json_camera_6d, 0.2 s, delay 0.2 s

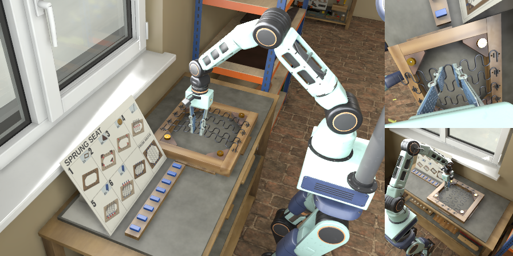R 21 4 1579, -4 80 59, -92 -26 28, 25. Base. Camera 1070, 5 -80 -60
{"arm": {"position": [0.021, 0.004, 1.579], "rotation": [-0.380, 0.538, -0.753, -0.924, -0.255, 0.284], "gripper": 0.025}, "base": [0.000, 0.000, 0.000]}

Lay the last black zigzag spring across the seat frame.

{"arm": {"position": [0.012, 0.009, 1.587], "rotation": [-0.381, 0.539, -0.751, -0.923, -0.263, 0.280], "gripper": 0.018}, "base": [0.000, 0.000, 0.000]}
